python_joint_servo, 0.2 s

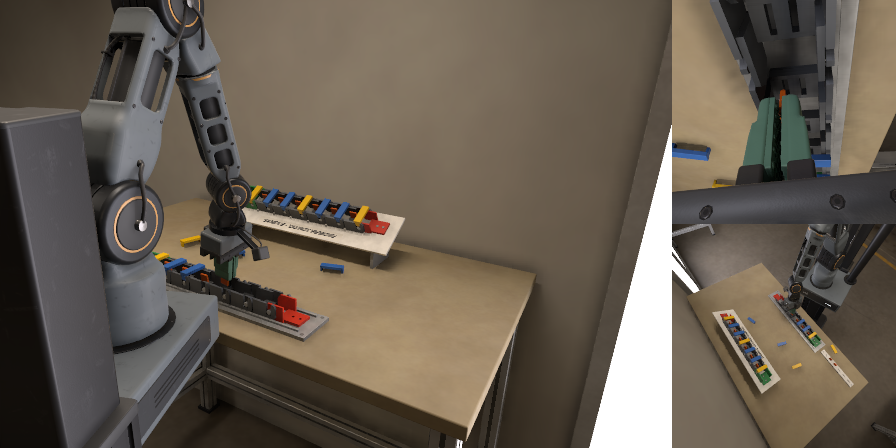R joints 15 19 142 37 16 -121, 357 -50 64, 15 13 -98, -93 36 -10, 3. Torso joints 566. Base. Camera -518 -398 489, 94 13 -33, 15 -99 3
arm.servo_j([0.269, 0.326, 2.482, 0.652, 0.276, -2.107])
arm.gripper.move(0.003)
torso.move(0.566)
base.move(0.000, 0.000, 0.000)

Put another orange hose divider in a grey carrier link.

arm.servo_j([0.258, 0.337, 2.487, 0.662, 0.253, -2.092])
arm.gripper.move(0.000)
